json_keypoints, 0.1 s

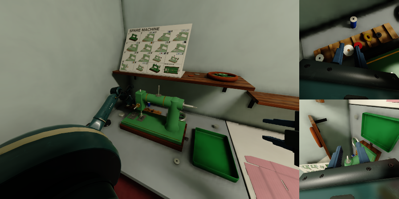R 475 -32 1065, 72 48 -50, -41 -29 -86, 37. L 514 619 878, 72 3 -69, -18 -96 -23, 27. Base. Head 44 27. Camera 95 64 1268, 64 62 -46, 70 -72 0
{"right": {"points": [389.1, -90.0, 1125.6, 486.9, -24.2, 1089.5, 463.6, -40.7, 1040.6]}, "left": {"points": [427.6, 615.7, 961.0, 510.2, 596.8, 872.8, 518.7, 641.4, 883.6]}, "base": [0.0, 0.0, 0.000], "head": [0.772, 0.480]}

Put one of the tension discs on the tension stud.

{"right": {"points": [389.1, -90.0, 1125.2, 486.9, -24.2, 1089.1, 463.6, -40.7, 1040.3]}, "left": {"points": [407.9, 595.7, 960.1, 501.2, 588.3, 882.5, 507.3, 623.3, 895.8]}, "base": [-0.1, 0.1, 0.000], "head": [0.771, 0.480]}
